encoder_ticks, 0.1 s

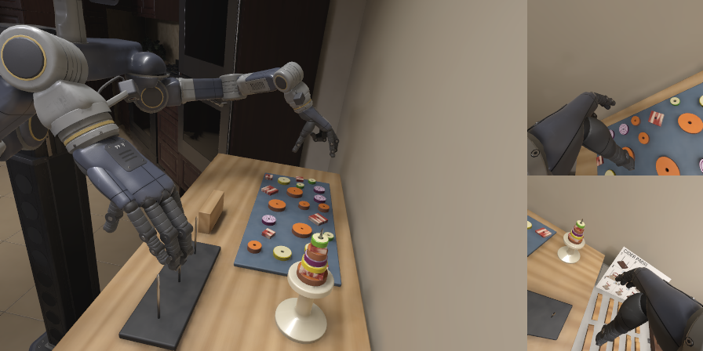R joints 66 86 -50 99 73 -97 24, 487 -336 272, 0 0 -100, 100 0 0, 96, tips 15 -12 123, 21 106 124, 4 106 125, -13 107 122, -28 104 102. L joints 49 95 -74 79 64 -82 48, 613 306 225, 0 0 -100, -95 -32 0, 96, tips 15 12 123, 23 -106 124, 6 -106 125, -10 -40 75, -22 -39 77. Torso joints 583. Base. Camera 717 -625 542, -24 88 -42, 94 32 12
2800,3021,1482,3174,2880,941,2321,96,15,-12,123,21,106,124,4,106,125,-13,107,122,-28,104,102,2606,3133,1211,2946,2782,1114,2589,96,15,12,123,23,-106,124,6,-106,125,-10,-40,75,-22,-39,77,583,0,0,2048

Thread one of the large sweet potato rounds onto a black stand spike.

2800,3021,1482,3174,2880,941,2321,96,15,-12,123,21,106,124,4,106,125,-13,107,122,-28,104,102,2606,3133,1211,2946,2781,1114,2589,96,15,12,123,24,-106,124,6,-106,125,-10,-40,68,-22,-38,60,583,0,0,2048
